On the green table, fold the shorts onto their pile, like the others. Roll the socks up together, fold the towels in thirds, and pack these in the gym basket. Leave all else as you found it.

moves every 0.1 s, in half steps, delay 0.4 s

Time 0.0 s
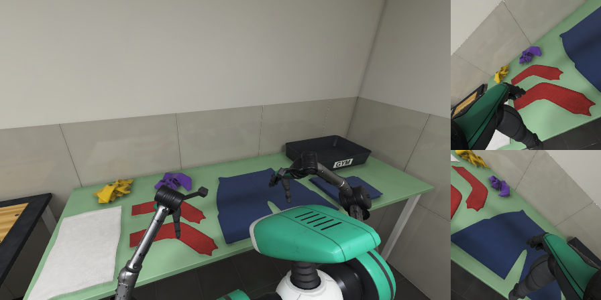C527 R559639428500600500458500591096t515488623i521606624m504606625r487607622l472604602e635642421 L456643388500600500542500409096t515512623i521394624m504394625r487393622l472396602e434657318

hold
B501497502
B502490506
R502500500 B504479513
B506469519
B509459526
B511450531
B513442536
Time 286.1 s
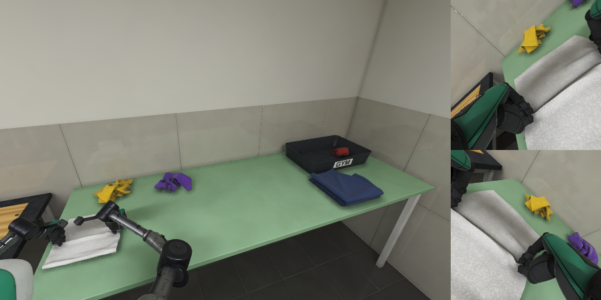C527 R377689423498600502459497591000t516534625i522549625m508549625r487547622l472549610e462653359 L327690406499600502528502404000t515465625i522451625m502453626r487454621l472451610e305657302

R500446500504500501500 L500446500504500501500
R500446500 L500446500
R500446500504500501500 L500446500502500500500
R500444500504500503500 L500446500504500501500
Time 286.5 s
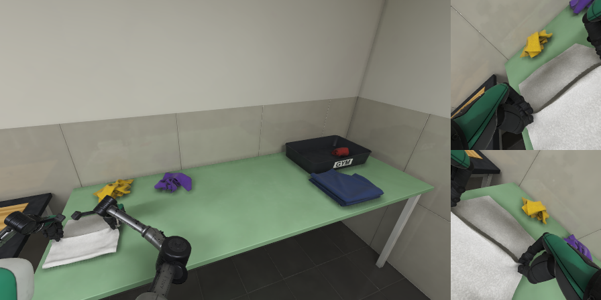C527 R377681424499600503459496591000t516534625i522549625m508549625r487547622l472549610e461650359 L327681406499600504528504404000t515465625i522451625m502453626r487454621l472451610e305654303

R500446500e499472504 L500446500
R500446500502500502500 L500446500504500503500
R500446500504500501500 L500444500
R500448500 L500448500502500500500e499472506
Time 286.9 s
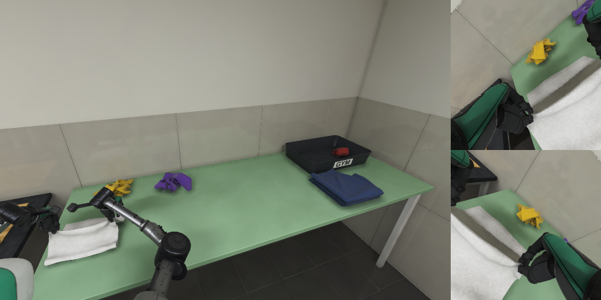C527 R377671424498600506459494591000t516534625i522549625m508549625r487547622l472549610e461646360 L327670406499600506528506404000t515465625i522451625m502453626r487454621l472451610e305650304

R500460500502500500500 L500460500502500500500
R500476500 L498476500
R500490500
L502496500
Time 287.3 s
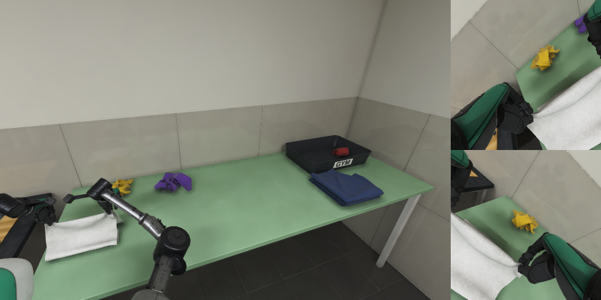C527 R377660424497600508459491591000t516534625i522549625m508549625r487547622l472549610e460641361 L327659406498600508528508404000t515465625i522451625m502453626r487454621l472451610e305646306

hold
hold
L500498498502500500500
hold
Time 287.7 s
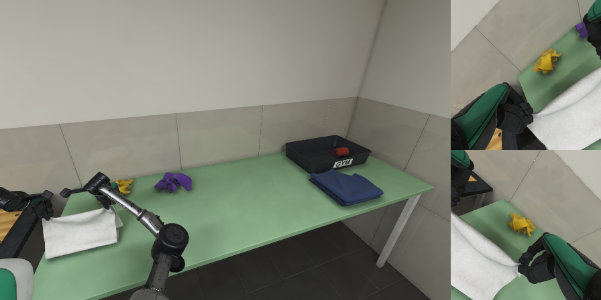C527 R377654424496600509459491591000t516534625i522549625m508549625r487547622l472549610e459638361 L327654406497600509528509404000t515465625i522451625m502453626r487454621l472451610e305643306

hold
L500500500
hold
hold
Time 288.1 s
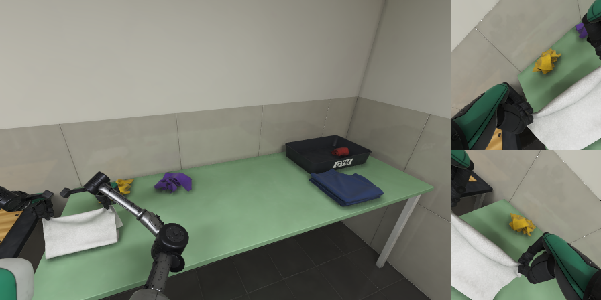C527 R377654424497600509459491591000t516534625i522549625m508549625r487547622l472549610e459638361 L327653406497600509528510404000t515465625i522451625m502453626r487454621l472451610e305643306

R502482500502500500500 L500484500
R502464500 L500466500
R500442500504500503500 L500442498502500500500
R500430500 L498430498504500501500
R500420500504500503500 L498422498
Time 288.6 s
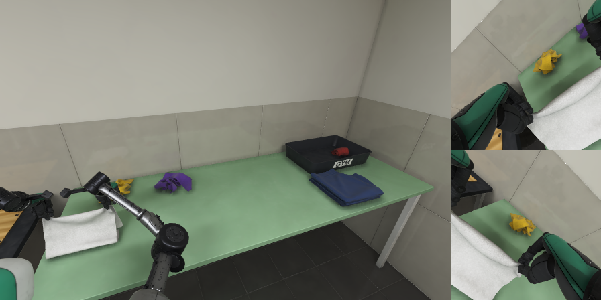C527 R377654424497600509459491591000t516534625i522549625m508549625r487547622l472549610e459638361 L327653406497599510528510405000t515465625i522451625m502452626r487454621l472451610e305643306

R500420500504500503500 L498422500504500503500t505462481
R502420500504500503500e488456498 L498420500504500503500
R502422500504500501500 L500420500504500501500
R502420502506500501500 L500420500504500501500
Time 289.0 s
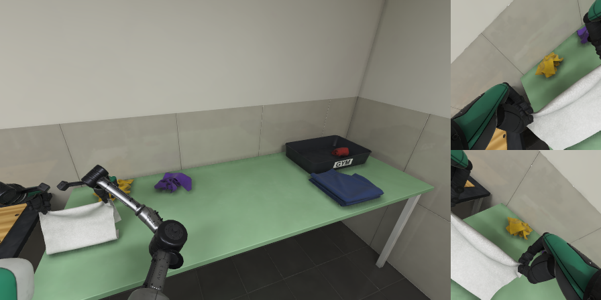C527 R377644425495599511459488591000t516534625i522549625m508549625r487547622l472549610e458634362 L327644406497599511528511405000t515465625i522451625m502452626r487454621l472451610e306638308

R500422502506500503500 L500422500506500503500
R498420502506500503500 L500420502506500503500
R500420502506502503500 L500420500506500501500e518446503
R500420500506500501500 L500420500506500501500
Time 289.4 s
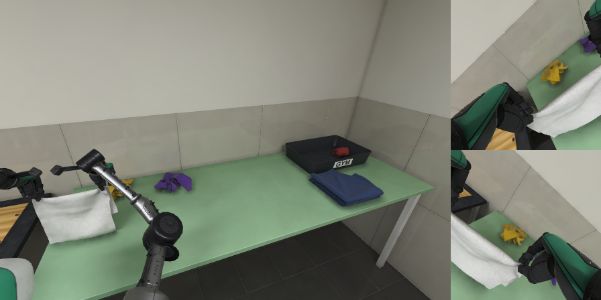C527 R377628425494599513459486590000t516534625i522549625m508549625r487547622l472549610e455626361 L327628407496599513528514405000t515465625i522451625m502452626r487454621l472451610e309629310

R500424500506500501500 L498424500506500503500
R498442500 L500442500506500503500
R500464500 L500464500
R500484502502500500500 L500484502
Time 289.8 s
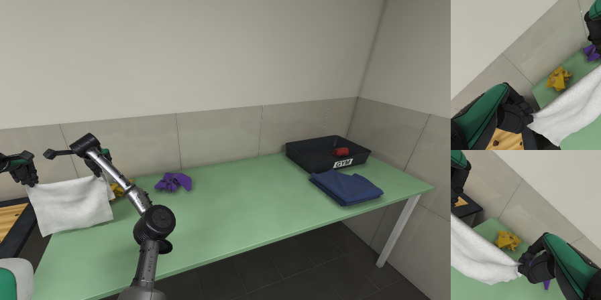C527 R377612426492598517460482590000t516534625i522549625m508549625r487547622l472549610e450617360 L327612407495599516528517405000t515465625i522450625m502452626r487454621l472451610e313620312

hold
R500498500 L500498500
hold
hold
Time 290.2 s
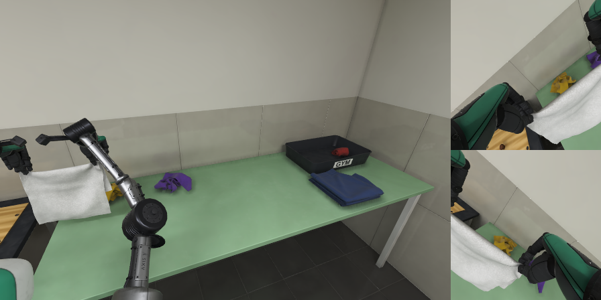C527 R377600426492598519460480589000t516534625i522549625m508550625r487547622l472549610e446610358 L326600407494598520527521406000t515465624i522450625m502452626r487454621l472451610e317612312

hold
hold
hold
hold
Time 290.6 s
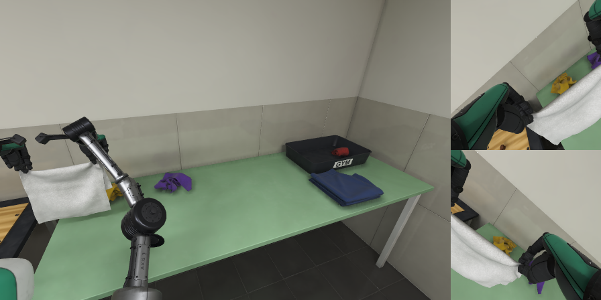C527 R376599426492598520460479589000t516534625i522549625m508550625r487547622l472549610e445609357 L326599408494598520527521406000t515465624i522450625m502452626r487454621l472451610e317611312

hold
hold
hold
hold
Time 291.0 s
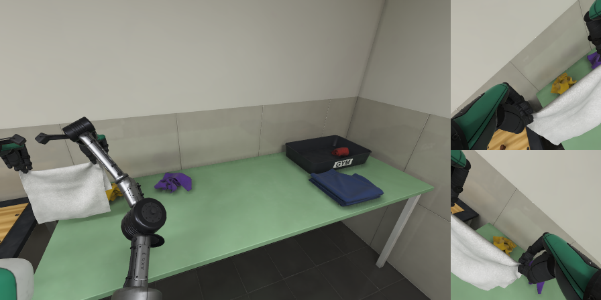C527 R376599426492598520460479589000t516534625i522549625m508550625r487547622l472549610e445610357 L326599408494598520527521406000t515465624i522450625m502452626r487454621l472451610e317611312

hold
hold
hold
hold
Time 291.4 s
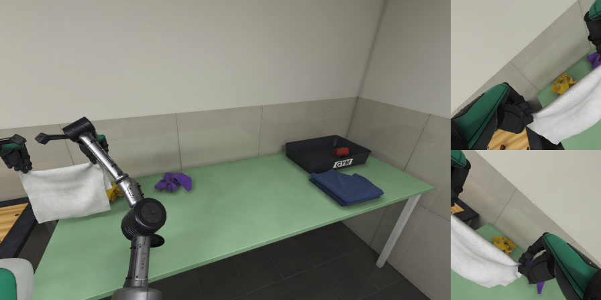C527 R376599426492598520460479589000t516534625i522549625m508550625r487547622l472549610e445610357 L326599408494598520527521406000t515465624i522450625m502452626r487454621l472451610e317611312

hold
hold
hold
hold
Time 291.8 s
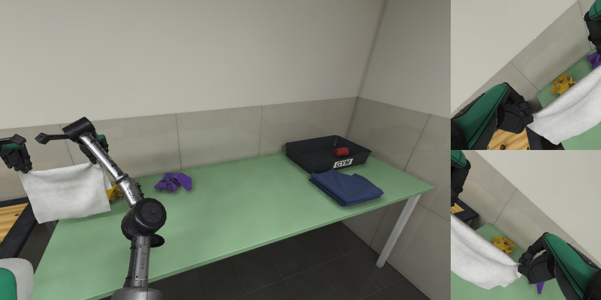C527 R376599426492598520460479589000t516534625i522549625m508550625r487547622l472549610e445610357 L326599408494598520527521406000t515465624i522450625m502452626r487454621l472451610e317611312

hold
hold
hold
hold
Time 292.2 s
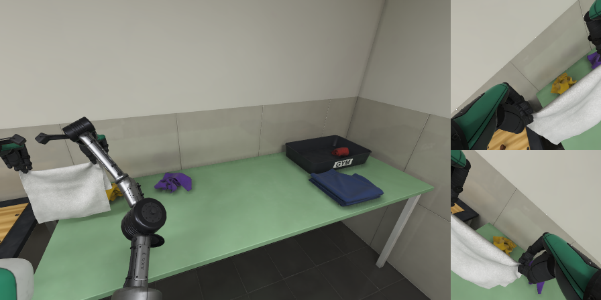C527 R376599426492598520460479589000t516534625i522549625m508550625r487547622l472549610e445610357 L326599408494598520527521406000t515465624i522450625m502452626r487454621l472451610e317611312

B500498500
B501495500
B501491500
B501487500
B501483500
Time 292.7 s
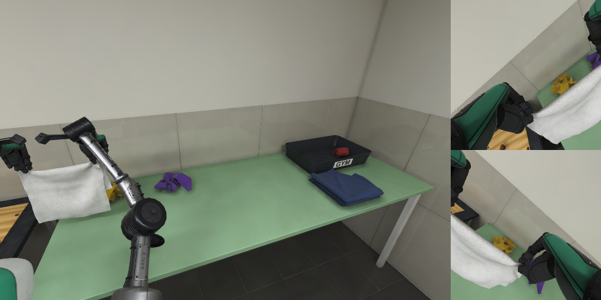C527 R376599426492598520460479589000t516534625i522549625m508550625r487547622l472549610e445610357 L326599408494598520527521406000t515465624i522450625m502452626r487454621l472451610e317611312

B502480500
B503476500
B503472500
B504469501
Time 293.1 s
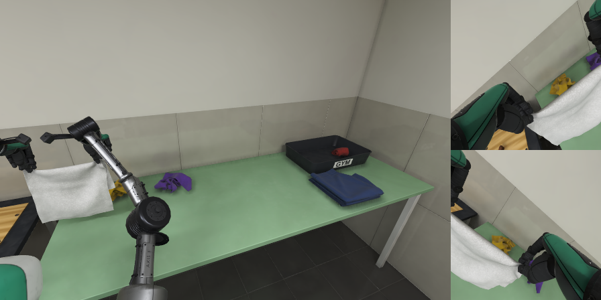C527 R380599428492598520460479589000t516534625i522549625m508550625r487547622l472549610e448610359 L330600409494598520527521406000t515465624i522450625m502452626r487454621l472451610e320611314

B504465501
B504462500
B504458500
B505455500
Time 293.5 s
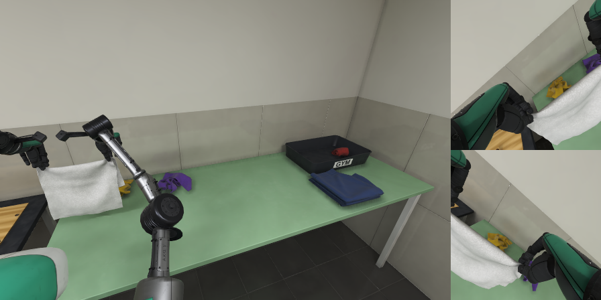C527 R389599432492598520460479589000t516534625i522549625m508550625r487547622l472549610e457609363 L339600414494598520527521406000t515465624i522450625m502452626r487454621l472451610e329611318

B505452501
B505450500
B506446500
B506443500
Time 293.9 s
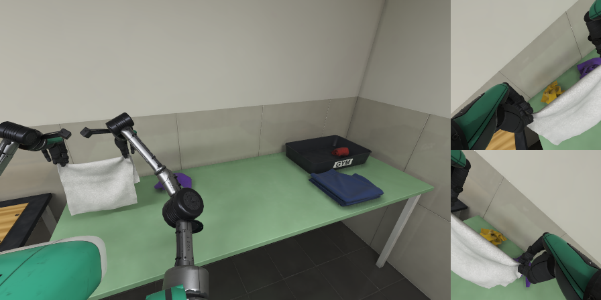C527 R403599439492598520460479589000t516534625i522549625m508550625r487547622l472549610e470610370 L353599421494598520528521406000t515465624i522450625m502452626r487454621l472451610e342611324

B506440501
B506438501
B507436501
B507434500
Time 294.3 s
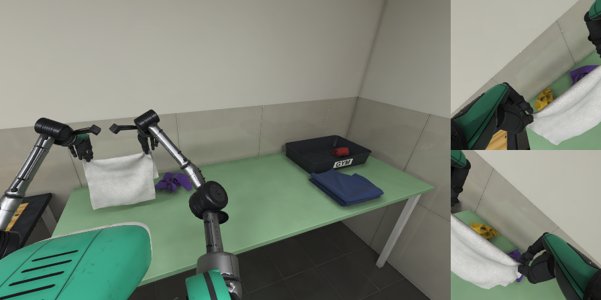C527 R422599448492598520460479589000t516535625i522549625m508550625r487547622l472549610e489610379 L372599430494598520528521406000t515465624i522450625m502452626r487454621l472451610e361611333

B508431500
B508429501
B508427501
B508425500
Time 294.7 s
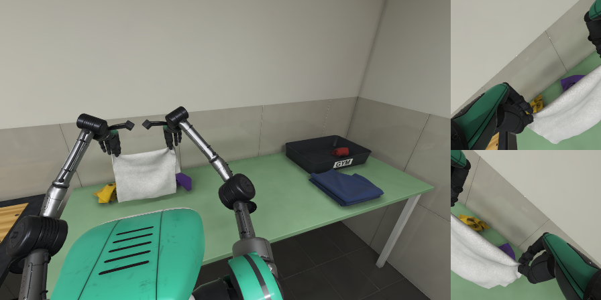C527 R445599459492598520459479589000t516535625i522549625m508550625r487547622l472549610e511610390 L394599441494598520528521406000t515465624i522450625m502452626r487454621l472451610e383611344

B508424500
B508423501
B508422501
B508420501
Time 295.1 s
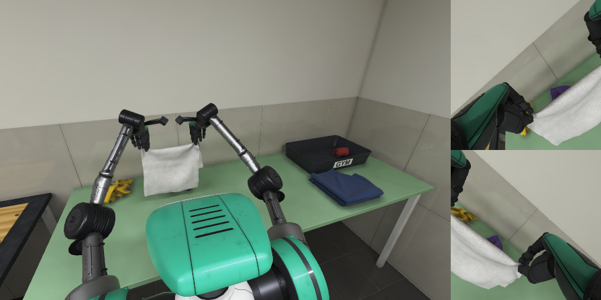C527 R470599472492598519459479589000t516535625i522549625m508550625r487547622l472549610e536610403 L420599454494598520528521406000t515465624i522450625m502452626r487454621l472451610e409611356

B509420500
B509419500
B509419500
B508418501
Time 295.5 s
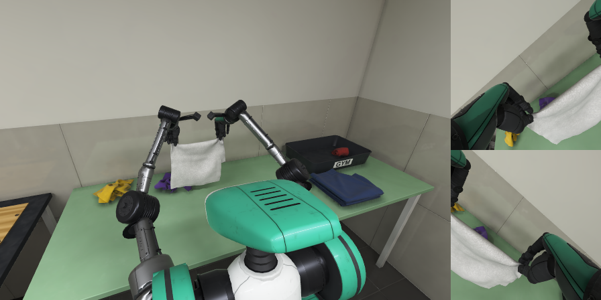C527 R499599486492598519459479589000t516535625i522549625m508550625r487547622l472549610e564610416 L448599467494598520528521406000t515465624i522450625m502452626r487454621l472451610e437611370

B509418501
B509418501
B509418501
B508419500
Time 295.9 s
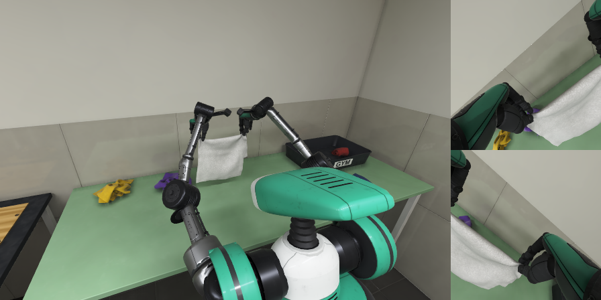C527 R528599501491598519459479589000t516535625i522549625m508550625r487547622l472549610e594610431 L478600482494598520528521406000t515465624i522450625m502452626r487454621l472451610e466611385

B508419500
B508420501
B509421501
B509422500
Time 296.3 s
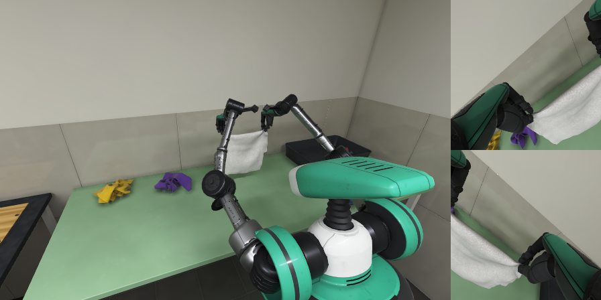C527 R558599516491598519459479589000t516535625i522549625m508550625r487547622l472549610e624610446 L508599497494598520528521406000t515465624i522450625m502452626r487454621l472451610e496611399

B508423500
B508424501
B508426501
B508428501
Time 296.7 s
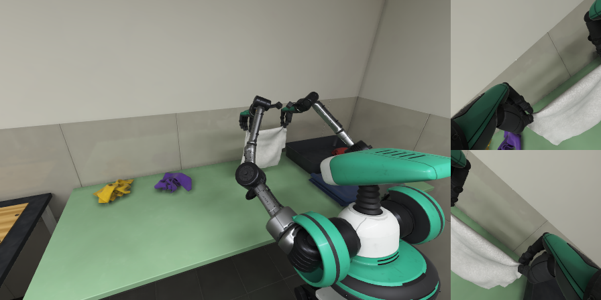C527 R587599530491598519459479589000t516535625i522549625m508550625r487547622l472549610e653610461 L537599511494598520528521406000t515465624i522450625m502452626r487454621l472451610e525611414

B507430500
B507432500
B507435501
B507437501
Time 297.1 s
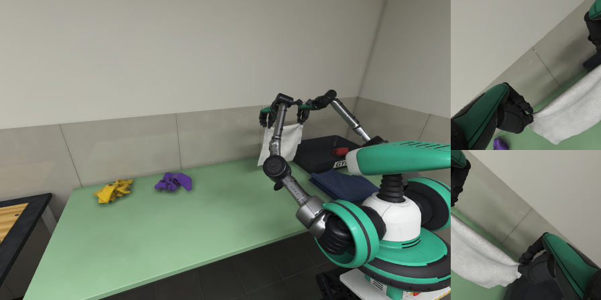C527 R614599544491598519459479589000t516535625i522549625m508550625r487547622l472549610e680609475 L564599525494598520529521406000t515465624i522450625m502452626r487454621l472451610e553611428

B507439500
B506441500
B506444500
B505447501
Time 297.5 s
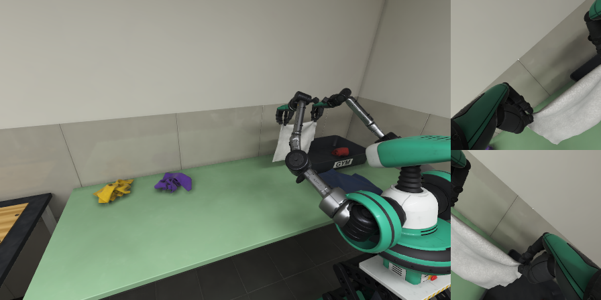C527 R638599556491598519458479588000t516535625i522549625m508550625r487547622l472549610e705610487 L588599537493598520529521407000t515465624i522450625m502452626r487454621l472451610e578611440

B505451501
B505454501
B505457500
B504459500
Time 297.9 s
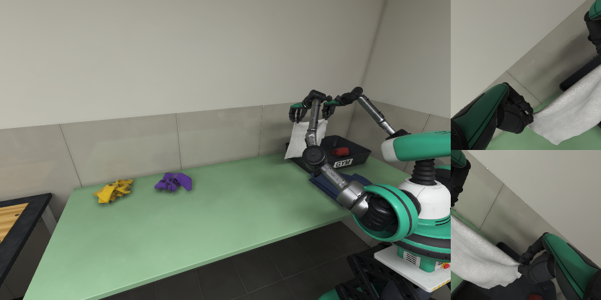C527 R659599567491598519458479588000t516535625i522549625m508550625r487547622l472549610e727610498 L609599548494598520529521407000t515465624i522450625m502452626r487454621l472451610e599611451

B504463500
B504466500
B503470500
B502474500
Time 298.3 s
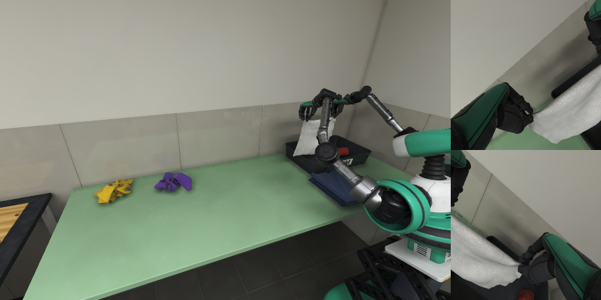C527 R675599575491598519458479588000t516535625i522549625m508550625r487547622l472549610e743610507 L625599556494598520529521407000t515465624i522450625m502452626r487454621l472451610e616611459

B502478500
B502481500
B502485501
B502489500
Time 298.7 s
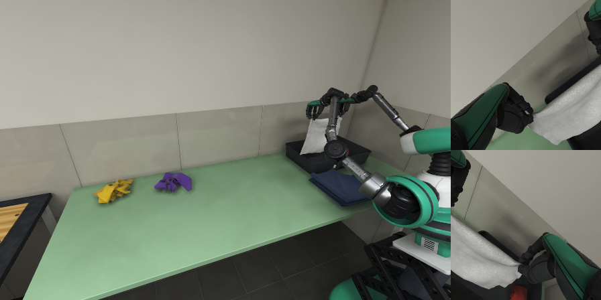C527 R687599581491598519458479588000t516535625i522549625m508550625r487547622l472549610e756610513 L637599562493598520529521407000t515465624i522450625m502452626r487454621l472451610e629611466

B501492500
hold
hold
hold
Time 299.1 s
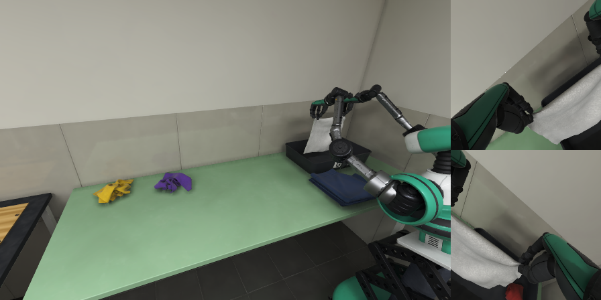C527 R694599585491598519458479588000t516535625i522549625m508550625r487547622l472549610e763610517 L644599565493598520529521407000t515465624i522450625m502452626r487454621l472451610e636611469

hold
hold
hold
hold
